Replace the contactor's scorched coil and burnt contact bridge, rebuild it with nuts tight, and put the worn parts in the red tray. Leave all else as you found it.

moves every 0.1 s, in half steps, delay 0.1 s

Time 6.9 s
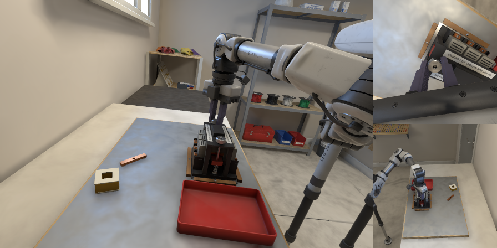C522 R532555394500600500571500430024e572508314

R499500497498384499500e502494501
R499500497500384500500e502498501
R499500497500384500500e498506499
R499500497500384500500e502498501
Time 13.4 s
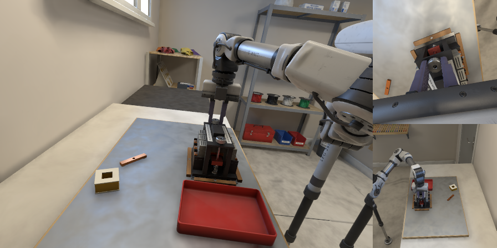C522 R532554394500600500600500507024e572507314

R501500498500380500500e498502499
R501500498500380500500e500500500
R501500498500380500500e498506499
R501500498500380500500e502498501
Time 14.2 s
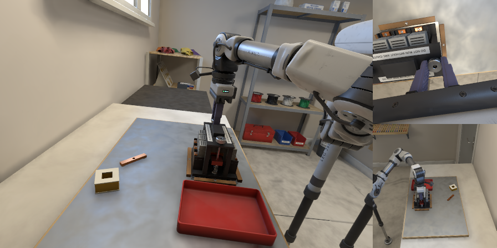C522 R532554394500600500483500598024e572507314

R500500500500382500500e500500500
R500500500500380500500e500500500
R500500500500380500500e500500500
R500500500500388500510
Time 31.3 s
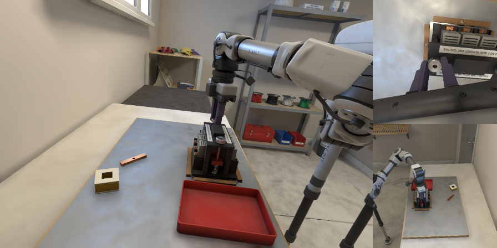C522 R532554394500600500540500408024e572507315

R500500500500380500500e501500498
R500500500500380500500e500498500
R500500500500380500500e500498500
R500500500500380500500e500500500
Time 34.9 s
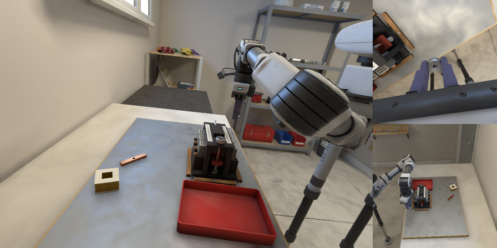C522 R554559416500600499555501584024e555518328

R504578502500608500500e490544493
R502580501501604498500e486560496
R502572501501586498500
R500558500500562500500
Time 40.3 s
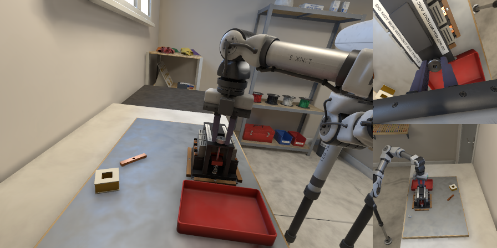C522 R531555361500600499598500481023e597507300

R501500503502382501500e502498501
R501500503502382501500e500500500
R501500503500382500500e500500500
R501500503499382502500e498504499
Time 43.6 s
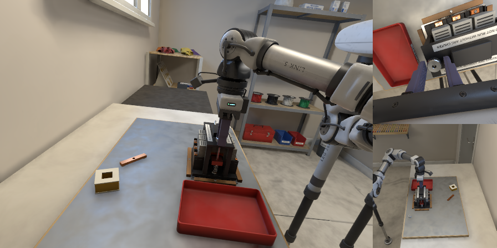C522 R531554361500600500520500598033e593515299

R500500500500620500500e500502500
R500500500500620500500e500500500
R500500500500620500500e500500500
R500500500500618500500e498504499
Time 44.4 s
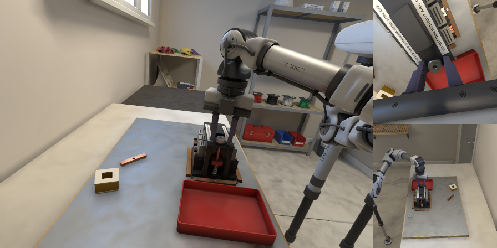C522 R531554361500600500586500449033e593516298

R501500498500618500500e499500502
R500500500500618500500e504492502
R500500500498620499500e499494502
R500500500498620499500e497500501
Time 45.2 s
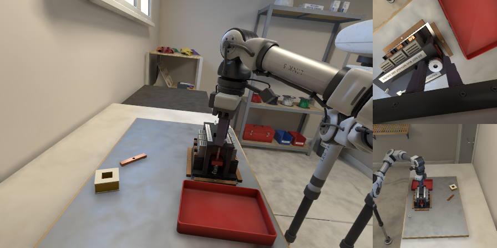C522 R531554361500600500462500408033e592518298

hold
hold
R500500500500490500490
R500500500500450500490
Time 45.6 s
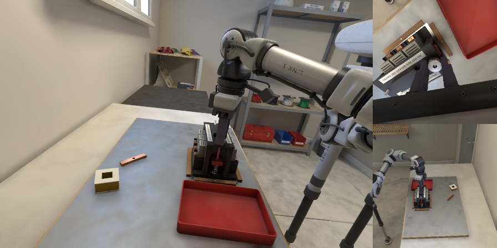C522 R531554361500600500464499407024e592518298

R500500500500406500500
R500500500500384500500e526446511
R500500500500382500500
R500500500500382500500e513476506
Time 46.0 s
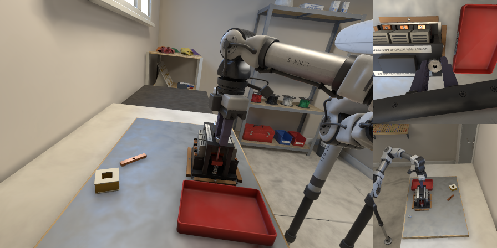C522 R531554361500600500530500405024e595511300

R500500500500380500500e500498500
R500500500500380500500e500500500
R500500500500380500500e501502498
R500500500500380500500e501500498
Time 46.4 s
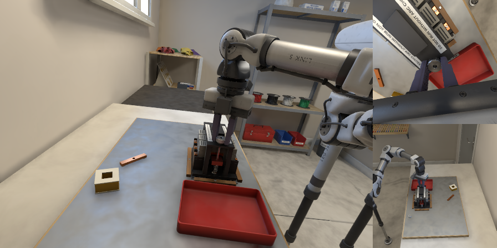C522 R531554361500600500597500474024e597508300

R500500500499382502500e502496501
R500500500499382502500e498504499
R500500500500380500500e503500499
R500500500500380500500e504494502
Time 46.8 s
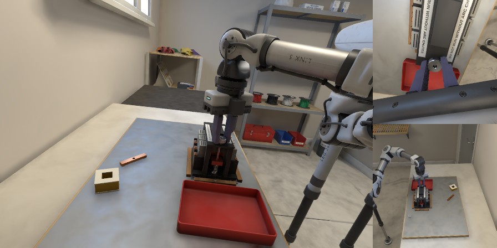C522 R531554361500600500581500559024e597507301

R500500500499380502500e498504499
R502500501499380502500e497508497
R502500501499380502500e502498501
R502500501500380500500e502498501
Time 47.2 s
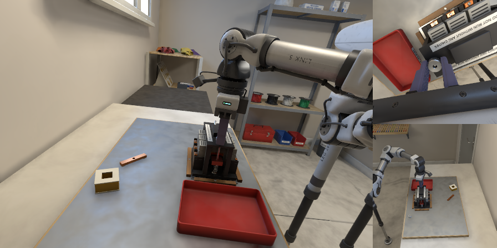C522 R531554361500600500504500600024e597508300

R502500501500382500500e502498501
R502500501500382500500e500498500
R502500501500380500500e500500500
R502500501500380500500e499498502
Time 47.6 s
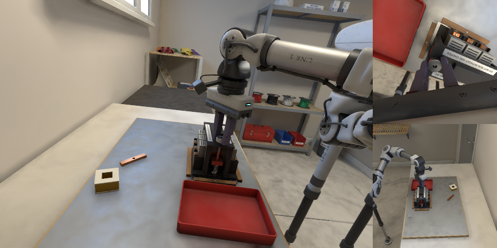C522 R531554361500600500433500574024e597507300

R502500501500380500500e497502501
R502500501500380500500e499498502
R502500501500390500510e502496501
R502500501500430500500
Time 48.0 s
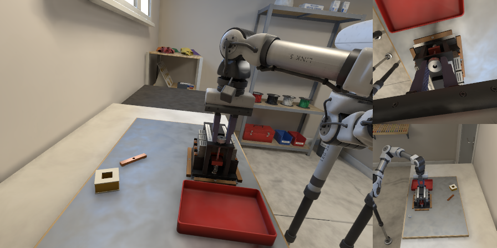C522 R531554361500600500401500485024e597507300

R500500500500474500500
hold
hold
hold
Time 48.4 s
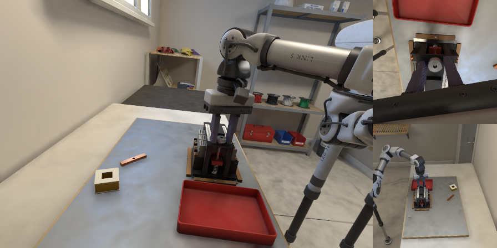C522 R531554361500600500403500474034e597506301

R500500500500508500500
R499500502500550500500
R499500502500594500500e477550488
R500500500500616500500
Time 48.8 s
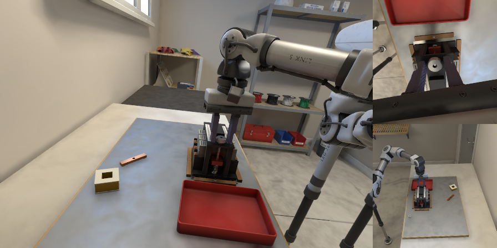C522 R531554361500600500400500499034e596508300

R500500500500620500500e487528494
R500500500500620500500e495512498
R502500501500618500500e500500500
R500500500500618500500e502498501
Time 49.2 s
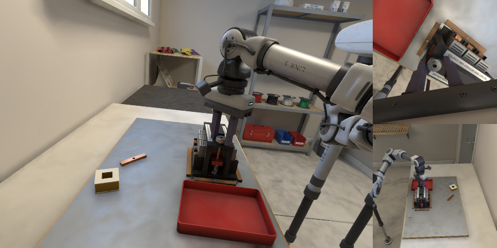C522 R531554361500600500445500584034e593516299

R500500500500620500500e500500500
R500500500500620500500e500498500
R500500500500620500500e498504499
R501500498500620500500e500502500
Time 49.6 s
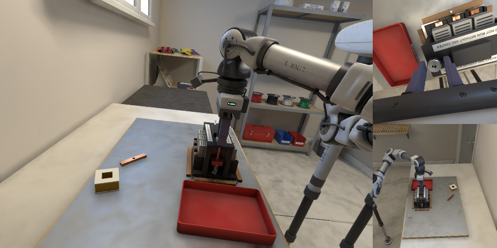C522 R531554361500600500531500595034e593516299

R500500500500618500500e500502500
R500500500500618500500e500500500
R500500500500620500500e500498500
R500500500500620500500e498504499
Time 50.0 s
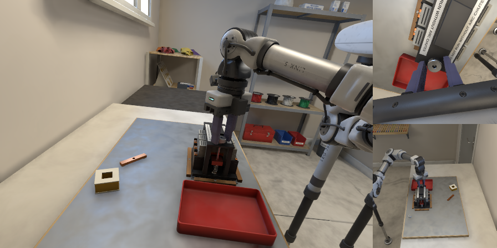C522 R531554361500600500589500546034e593516299

R500500500500620500500e499498502
R500500500500620500500e504492502
R500500500500618500500e502496501
R500500500500618500500e502496501
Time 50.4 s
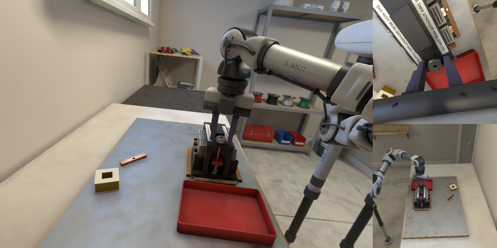C522 R531554361500600500586500450034e593515299

R500500500500620500500e495504502
R500500500500620500500e500500500
R500500500500620500500e497502501
R500500500498618499500e497500501
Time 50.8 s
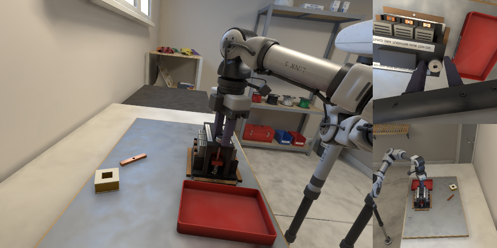C522 R531554361500600500515500401034e593516299

R500500500500610500478e492514499
R500500500500570500500
R500500500500526500500
hold
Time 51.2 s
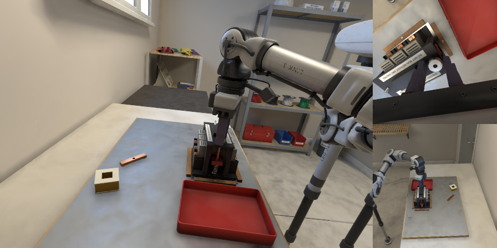C522 R531554361500600500462500407026e592518298

hold
hold
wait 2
R500500500500450500500
R500500500500400500500
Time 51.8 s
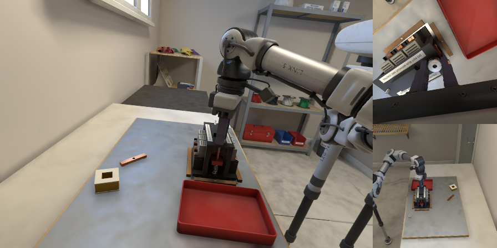C522 R531554361500600500476500403024e592517298

R500500500500382500500e526446509
R500500500500382500500
R500500500500380500500e514472508
R500500500500380500500e502498501
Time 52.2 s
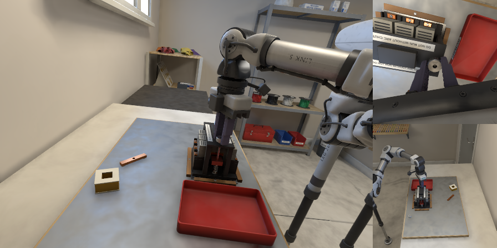C522 R531554361500600500560500420024e597507300

R500500500500382500500e500500500
R500500500500382500500e498504499
R500500500500380500500e498502499
R500500500500380500500e502496501
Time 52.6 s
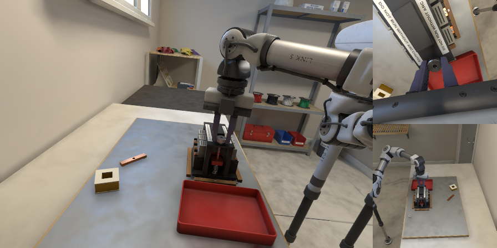C522 R531554361500600500600500496024e597508300

R500500500500380500500e498502499
R500500500500380500500e500500500
R500500500500380500500e501496503
R500500500500380500500e498504499
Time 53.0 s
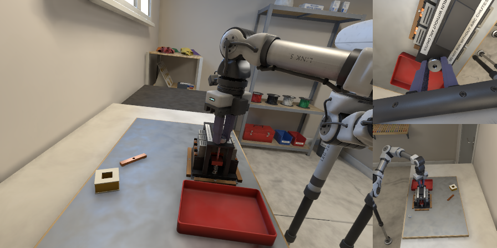C522 R531554361500600500573500568024e597507300

R500500500500382500500e501496503
R500500500500382500500e501496503
R500500500500380500500e496506498
R500500500500380500500e496504498
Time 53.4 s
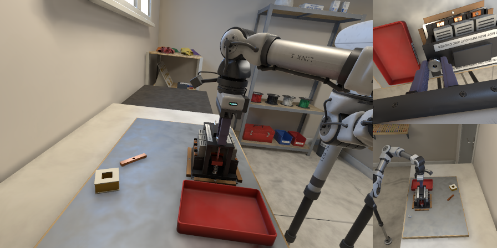C522 R531554361500600500494500600024e597507301

R500500500500380500500e500500500
R500500500500380500500e499500502
R500500500500380500500e501496503
R500500500500380500500e497500501
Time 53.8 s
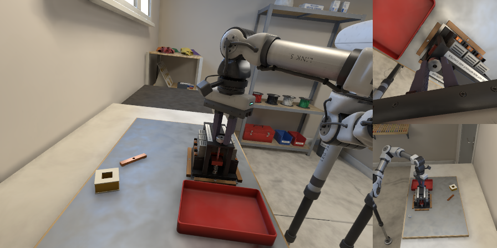C522 R531554361500600500418500557024e597507300

R500500500500382500500e500500500
R500500500500390500510e499496502
R500500500500430500500
R500500500500474500500
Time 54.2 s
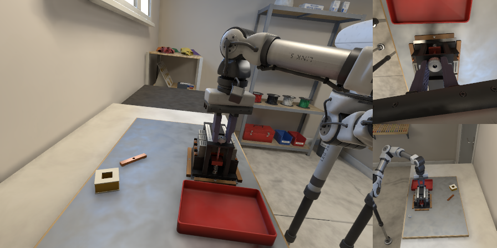C522 R531554361500600500403500476024e597506301

hold
hold
hold
R500500500500508500500
R500500500500550500500
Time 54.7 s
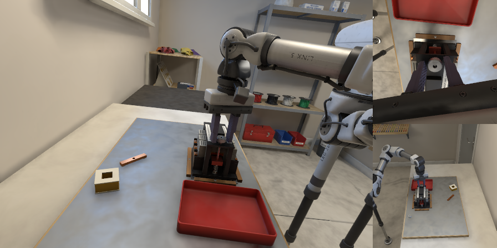C522 R531554361500600500403500475034e597506301

R500500500500594500500e477550488
R500500500500616500500
R499500502500618500500e486526496
R500500500500618500500e494510499
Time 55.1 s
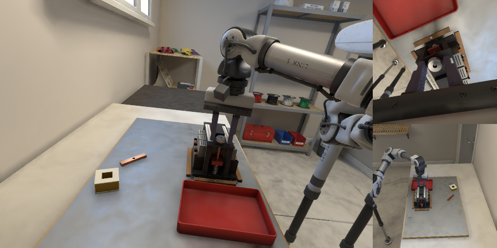C522 R531554361500600500409500542034e593515299

R502500501500620500500e500500500
R500502500500620500500e500500500
R500500500500620500500e497502501
R500500500500620500500e499498502
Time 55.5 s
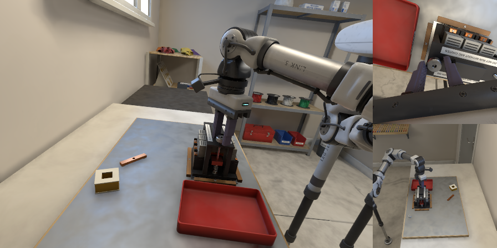C522 R531554361500600500465500594034e593515299

R500500500500618500500e498504499
R500500500500618500500e500500500
R500500500500620500500e500502500
R500500500500620500500e500500500
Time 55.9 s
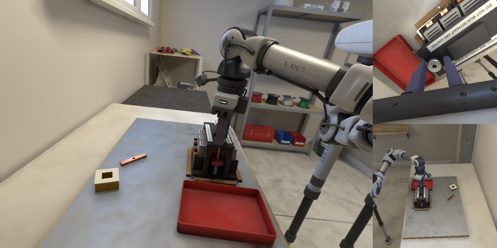C522 R531554361500600500560500580034e593516299

R500500500500620500500e500498500
R500500500500620500500e500498500
R500500500500618500500e504496500
R500500500500618500500e502498501
